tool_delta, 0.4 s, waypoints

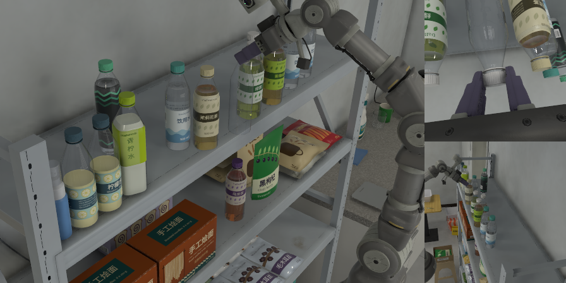R 94 525 1263, -67 64 37, -48 0 -88, 32. Camera 2520, 1 52 85, 100 -3 0

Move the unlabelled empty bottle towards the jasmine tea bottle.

R483489546502500502469
